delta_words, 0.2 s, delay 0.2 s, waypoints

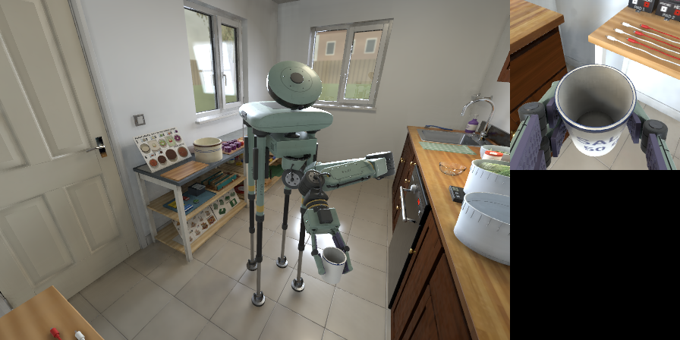R 195 441 392, 7 50 -86, -100 0 -8, 51. Base. Camera 1467, 0 41 91, 100 1 0

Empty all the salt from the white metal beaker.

R near 1 tipleft 1 close 13 B516443604
